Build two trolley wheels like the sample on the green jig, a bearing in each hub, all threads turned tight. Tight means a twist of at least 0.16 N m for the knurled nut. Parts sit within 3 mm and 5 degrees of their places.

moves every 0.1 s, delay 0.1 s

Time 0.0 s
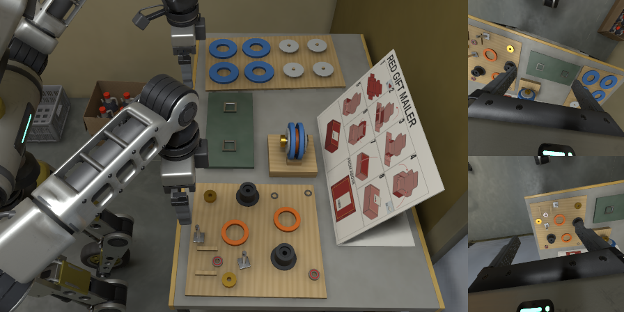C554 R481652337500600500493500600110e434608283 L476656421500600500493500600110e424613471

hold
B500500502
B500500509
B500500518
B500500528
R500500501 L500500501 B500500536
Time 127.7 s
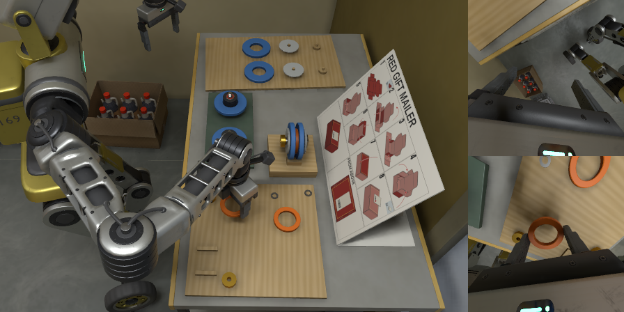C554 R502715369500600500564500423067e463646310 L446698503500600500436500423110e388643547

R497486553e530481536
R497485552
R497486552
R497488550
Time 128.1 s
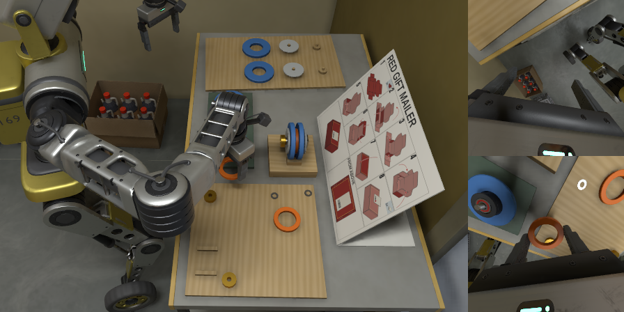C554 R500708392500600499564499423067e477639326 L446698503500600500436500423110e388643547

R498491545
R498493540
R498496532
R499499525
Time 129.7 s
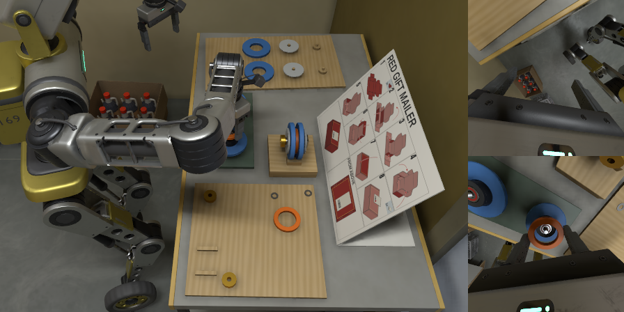C554 R499709420500600500564500423067e487636351 L446698503500600500436500423110e388643547

R500509500500499500500
R500507500500495500500
R500507500500490500500
R500507500500487500500
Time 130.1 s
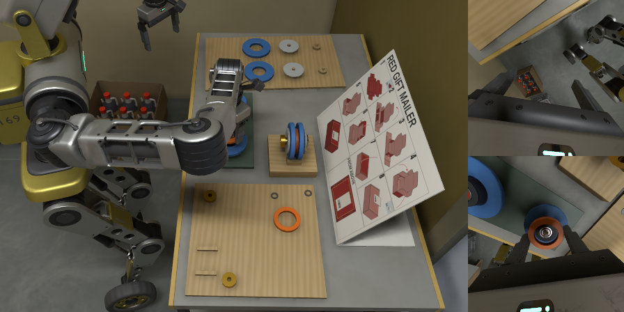C554 R499713420500600500568500427067e488638352 L446698503500600500436500423110e388643547

R500508500500487500500
R500510500500487500500
R500511500500488500500
R500509500500493500500
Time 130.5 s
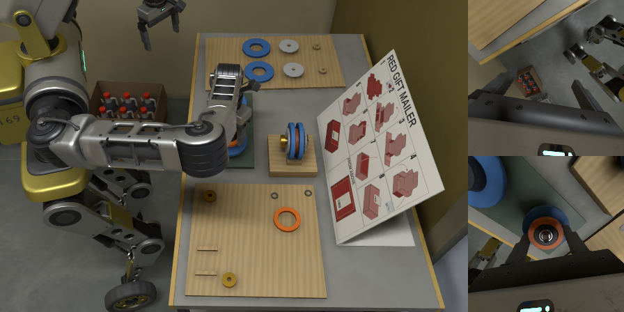C554 R499717420500600500581500441067e488641352 L446698503500600500436500423110e388643547

R500506500
hold
hold
R500501500500500500514
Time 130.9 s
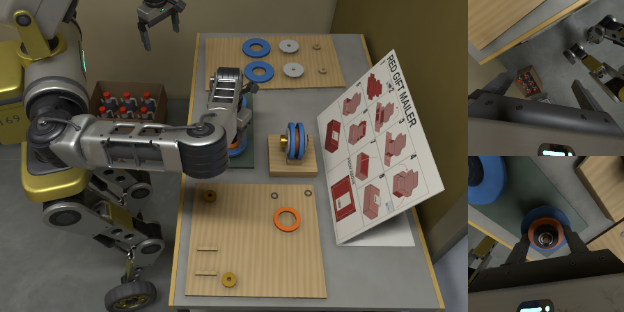C554 R499719420500600500583500444067e489642352 L446698503500600500436500423110e388643547

hold
hold
hold
R500498500
R500493500
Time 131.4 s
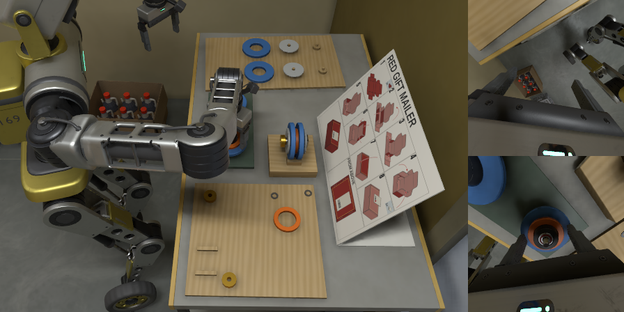C554 R499719420500600500583500444081e489642352 L446698503500600500436500423110e388643547

R500487498
R500480488
R501477476
R503483462
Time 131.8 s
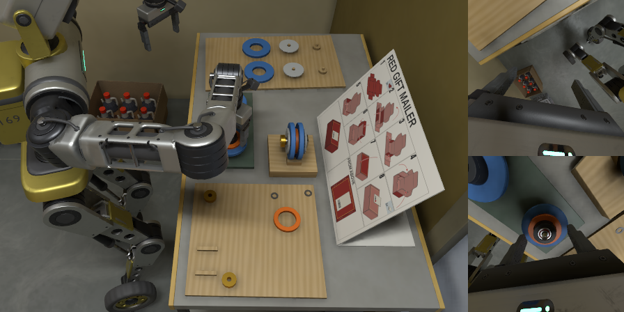C554 R499714418500600500583500444081e488640349 L446698503500600500436500423110e388643547

R505494451500501500500e482498456
R510501448e479502455
R517503449e480506463
R525504453e482507470
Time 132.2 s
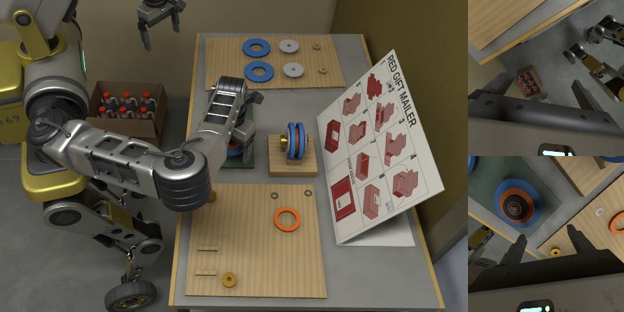C554 R501710399501600500583500444081e480639332 L446698503500600500436500423110e388643547

R531505456
R535506460499501500500
R538508463
R540508466500501500500
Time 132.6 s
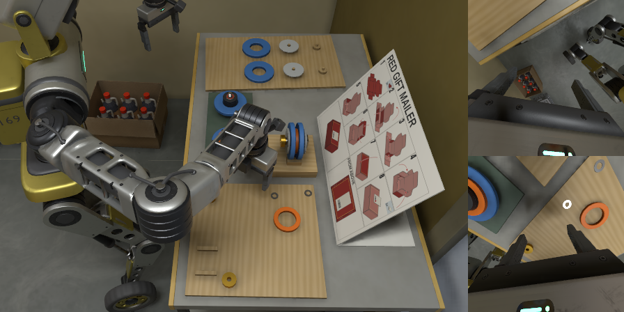C554 R514712380500600500582500443081e474642322 L445698503500600500436500423110e388643547

R541508467
R536513471
R530517476
R518517486
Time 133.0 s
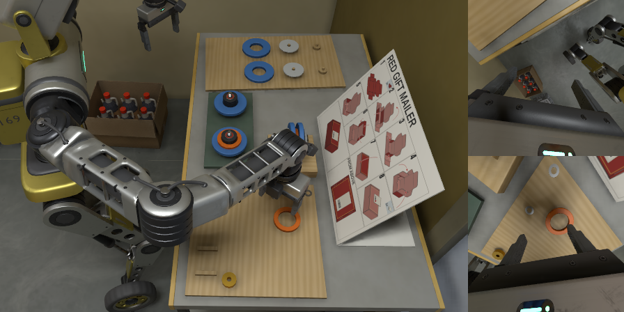C554 R531716366499600500582501442081e475646322 L446698503500600500436500423110e388643547

R508514495
R502508500
R500503500
hold
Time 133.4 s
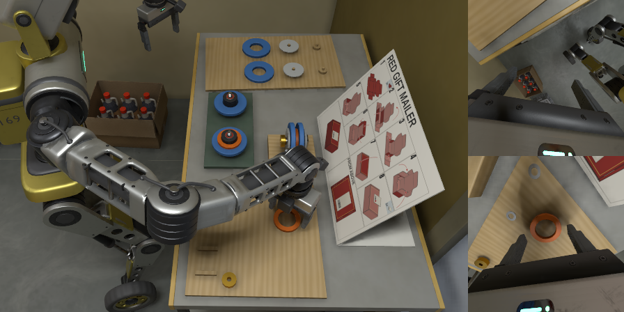C554 R536722362500600500582500443081e477648324 L446698503500600500436500423110e388643547

hold
R500502500
R500506500
R500510500
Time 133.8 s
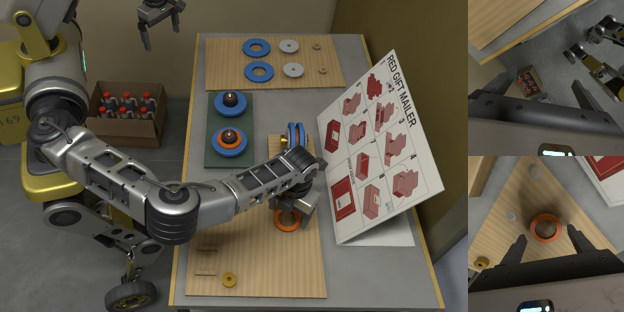C554 R536722362500600500582500443081e477648324 L446698503500600500436500423110e388643547

R500512501e502501503
R500510501
R500507500
hold
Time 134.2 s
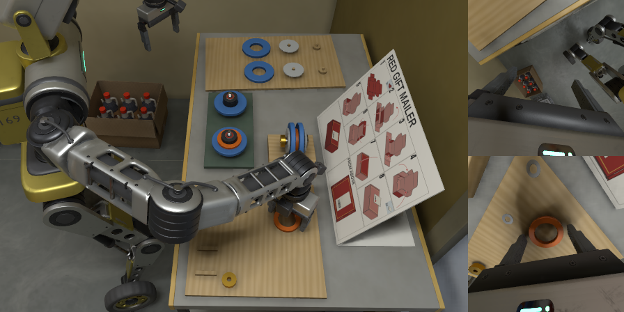C554 R536727362500600500582500443081e478649325 L446698503500600500436500423110e388643547

hold
R500500500500500500480
hold
hold
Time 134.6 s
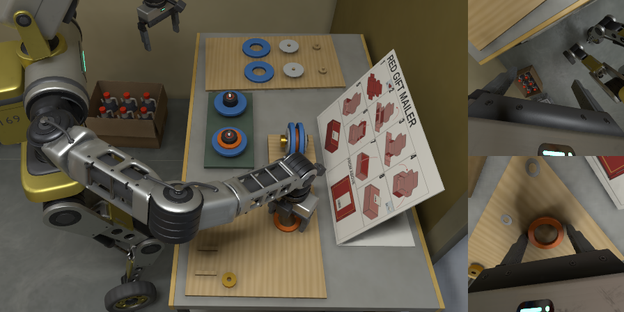C554 R535728362500600500582500443067e478650325 L446698503500600500436500423110e388643547

hold
R500500500500500500492
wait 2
R500494500
R499486502
R496477512
R491471523
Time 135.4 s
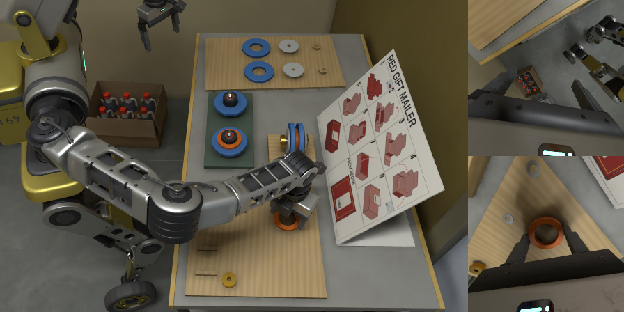C554 R535725363500600500582500443067e478649325 L446698503500600500436500423110e388643547

R487472536
R484478544
R482484549
R481487550e511488522
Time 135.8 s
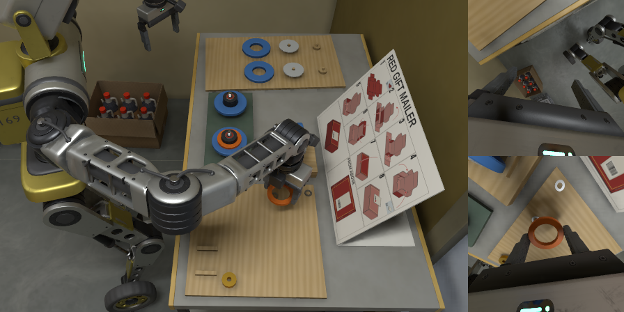C554 R530714376500600500582500443067e479644328 L445698503500600500436500423110e388643547

R480489551e512488526
R481491551e512490529
R481493551
R481493551
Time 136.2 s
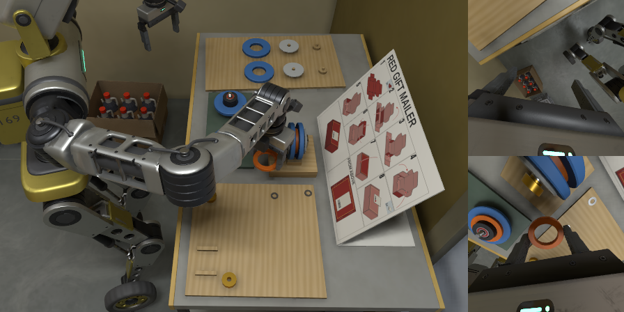C554 R522709398500600500582500443067e484639339 L446698503500600500436500423110e388643547

R480493551
R481493551
R482494550
R482494549
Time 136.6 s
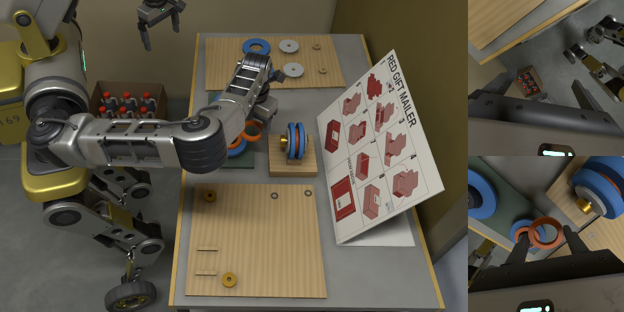C554 R513706420500600500582500443067e488637354 L446698503500600500436500423110e388643547

R482495548
R482496547e499496542
R483497543
R486498538
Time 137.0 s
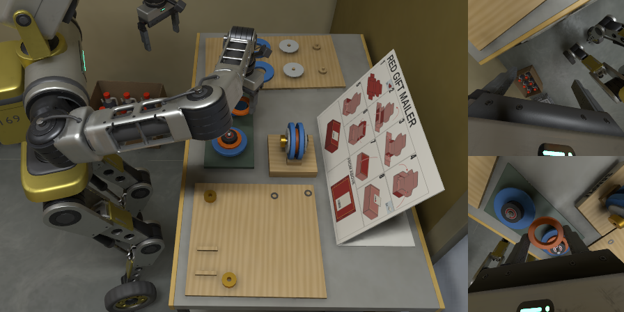C554 R505704441500600500582500442067e489636372 L446698503500600500436500423110e388643547

R489501530
R491503523
R494504516
R496504511
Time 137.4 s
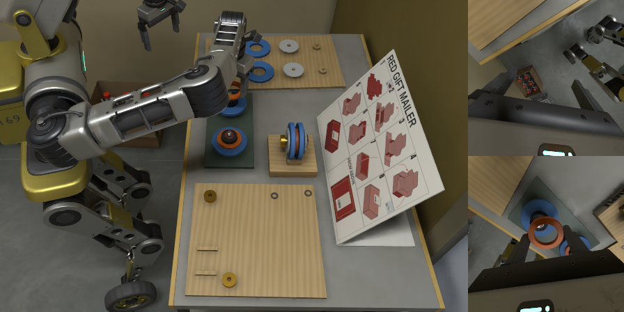C554 R500704454500600500582500443067e487637385 L446698503500600500436500424110e388643547

R498504506
R499504503
hold
hold
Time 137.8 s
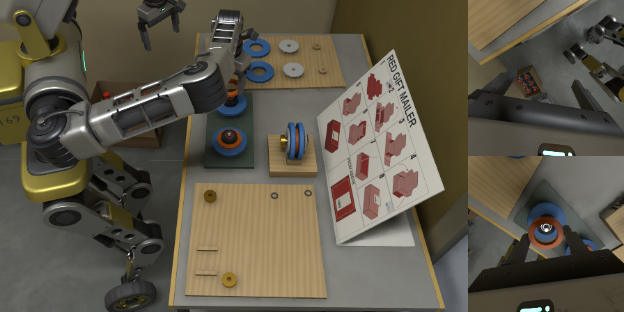C554 R499706458500600500582500443067e487638388 L446698503500600500436500423110e388643547

hold
R500502499
R500506499
R500510499
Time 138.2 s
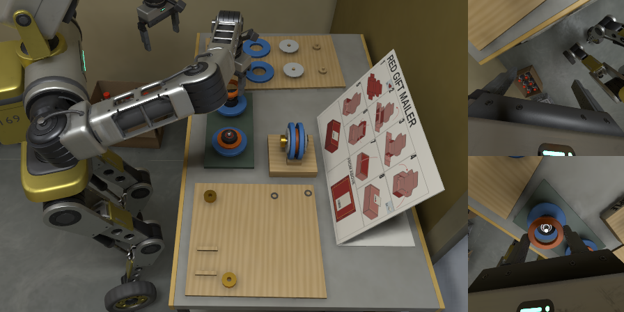C554 R499707458500600500582500443067e487638388 L446698503500600500436500423110e388643547

R500512500
R500511500
R500508500
R500507500500495500500
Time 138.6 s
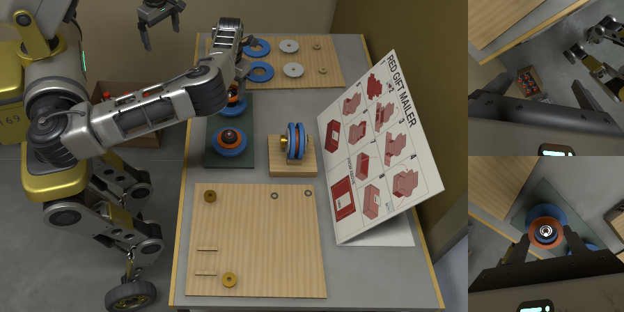C554 R499711457500600500582500443067e487641388 L446698503500600500436500423110e388643547

R500507500500490500500
R501507500500487500500
R501508500500487500500
R500510500500487500500
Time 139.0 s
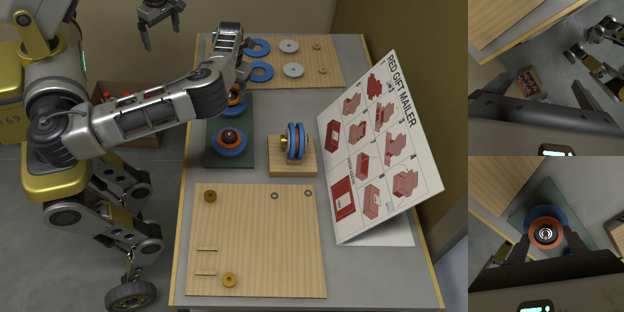C554 R499714457500600500589500455067e487643388 L446698503500600500436500423110e388643547

R500511500500488500500
R500509500500493500500
R500506500
hold
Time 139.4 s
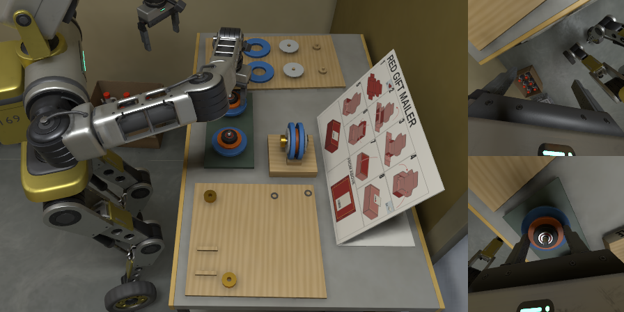C554 R499718457500600500595500468067e488645389 L446698503500600500436500423110e388643547

hold
R499501500500500500514
hold
hold
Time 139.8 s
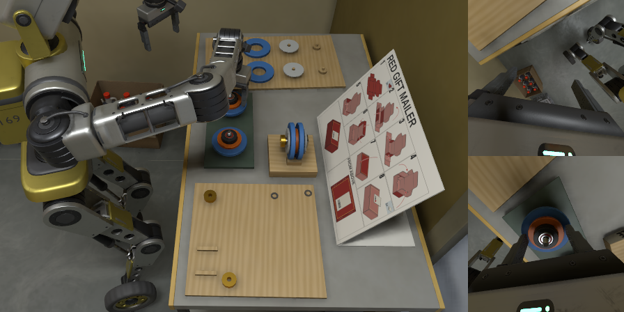C554 R499719457500600500595500468081e488646389 L446698503500600500436500423110e388643547

hold
R501499500
R501494500
R500488500
R499479500
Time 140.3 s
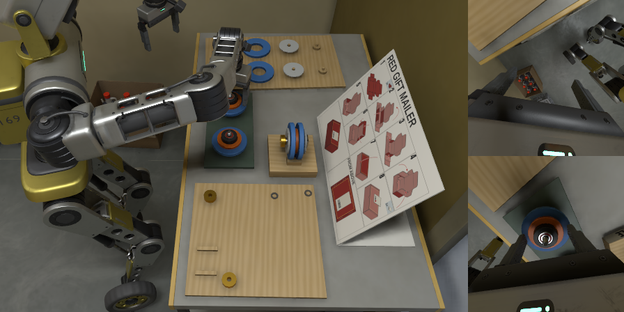C554 R499717458500600500595500468081e488645389 L446698503500600500436500423110e388643547

R500471500
R501466500
R500467500
R500475500
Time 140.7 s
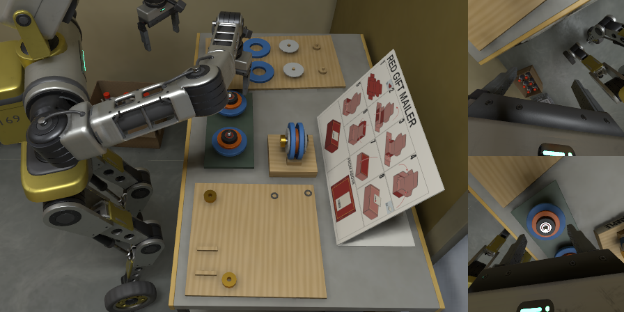C554 R499705457500600500595500468081e487640387 L446698503500600500436500423110e388643547

R500485500
R500493500
hold
hold
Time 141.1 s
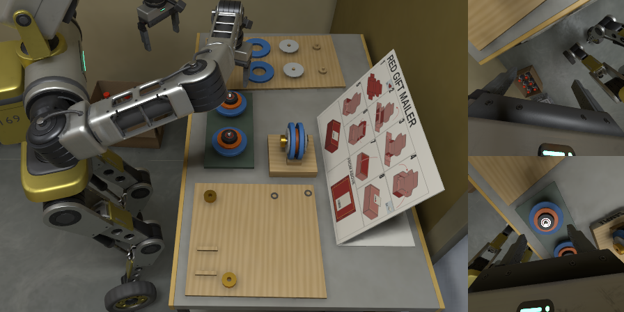C554 R499699457500600500595500468081e486636387 L446698503500600500436500423110e388643547

hold
B500500497
B500500488
B500500475
L501500499 B500500462
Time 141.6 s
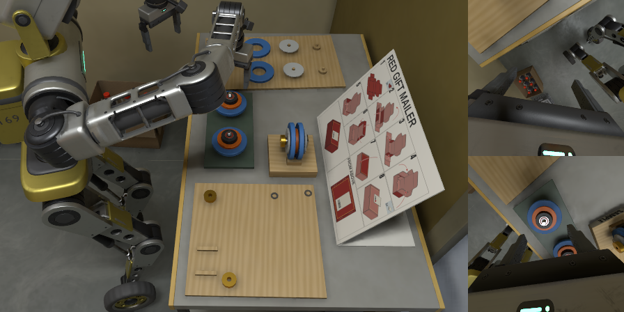C554 R500699455500600500594500466081e486636386 L447698502500600500434500425110e390643547

B500500451
R500500499 L501500499 B500500441
R500500499 B500500433
L501500499500501500500 B500500427
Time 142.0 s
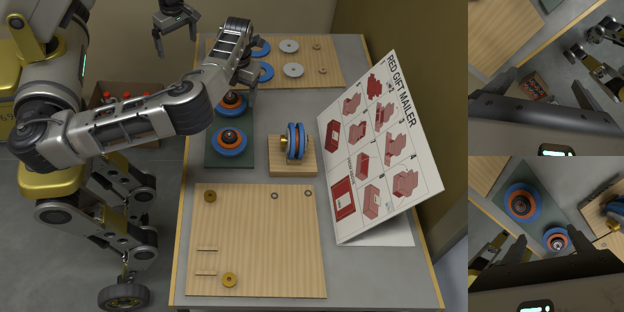C554 R504699437500600500587500451081e481636372 L460698492500600500423500436110e408643546

R500500499 B500500424
L500500500 B500500423
B500500425
B500500428
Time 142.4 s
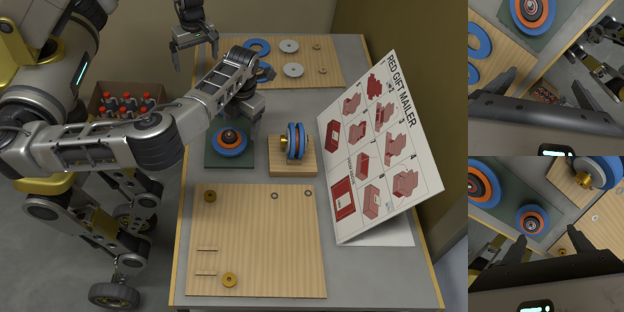C554 R506699410500600500574500433081e468636352 L475698473500600500410500456110e437643538

B500500434
B500500443
B500500453
R500500501 L500500501 B500500464
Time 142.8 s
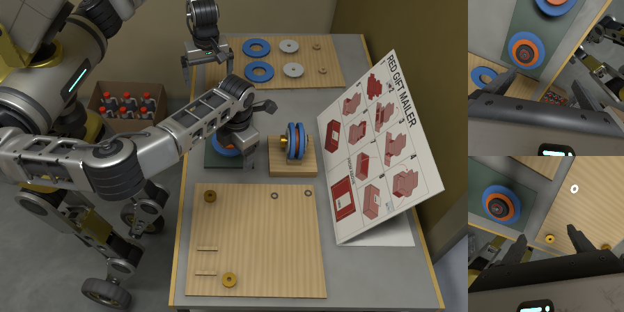C554 R503699388500600500560500420081e454636338 L484698456500600500404500474110e460643526

B500500477
R501500501 L500500501 B500500490
R501500502 L499500502500499500500
hold
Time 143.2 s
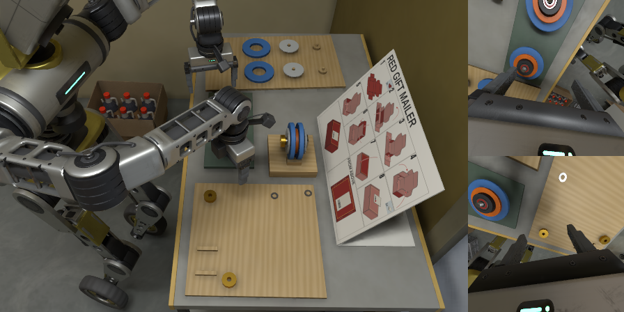C554 R501699381500600500555500417081e448636333 L487698450500600500402500479110e468643520

L500500500
hold
hold
hold
R498499494 L503502504500499500500
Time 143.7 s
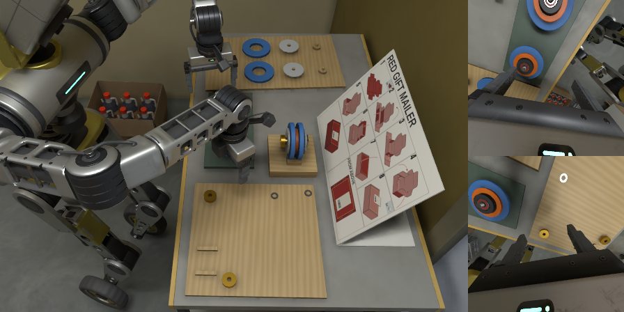C554 R501699382500600500556500417081e448636334 L486698451500600500402500478110e468643520

R496498487 L507504510500497500500
R492497475500501500500 L514507520500495500500
R488495464500502500500 L521509528500493500500
R486494455500502500500 L526512534500491500500
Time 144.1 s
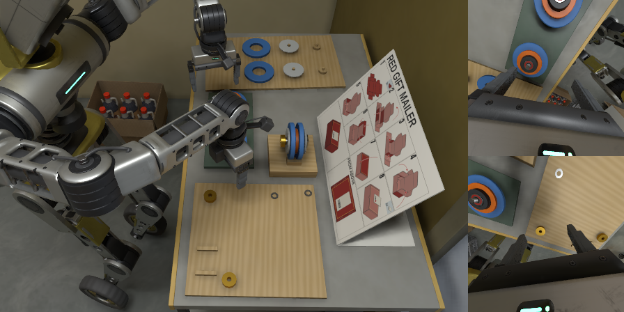C554 R499698376500600500555500417081e446635329 L490700455500600500403500474110e465645523

R484493451500502500500 L529513538500490500500
R483493450500502500500 L530514540500490500500
R484494450500502500500 L530514541501490500500
R484495451500502501500 L530514540501489500500
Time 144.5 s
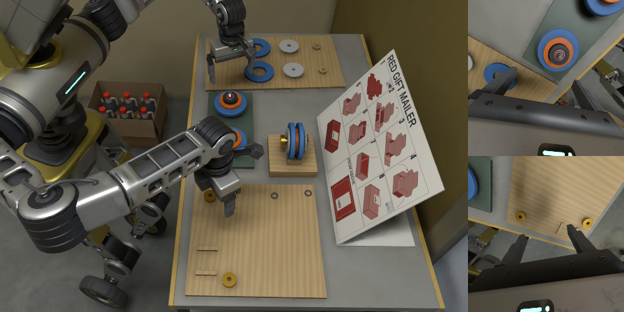C554 R493695356501600500552500415081e435634313 L501705471500600499408499461110e458650528

R485497452499502501500 L529514539500489499500
R486501456499502500500e474500480 L528515537500490499500
R487506463500502500500 L527516535500491500500
R492509476 L524518531501491500500
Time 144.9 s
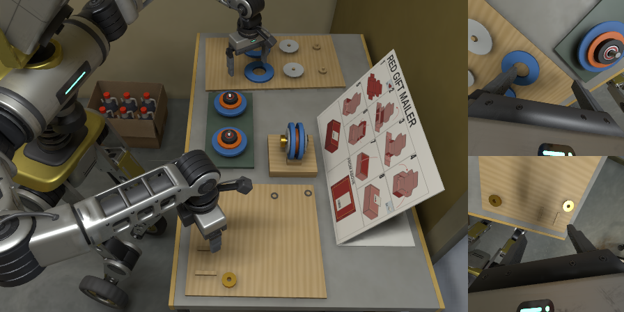C554 R486694336500600500550499413081e423635302 L514712488500600500415500447110e455652530

R496511488 L520520526501492499500
R499507496 L513518517500495499500
L506514508500497500500
L502507502e502498498
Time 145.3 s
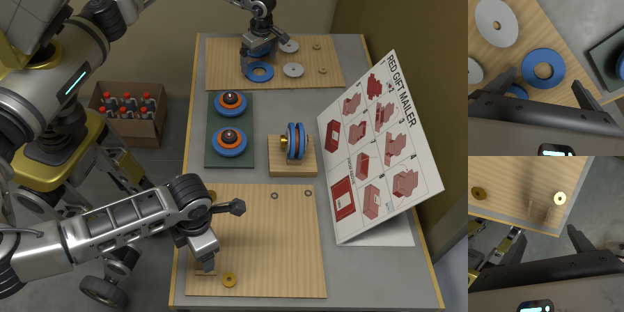C554 R484698329500600500549500413081e419637298 L522720499500600500421500438110e457653529

L501502500500499499500e501497499
hold
hold
L500503499
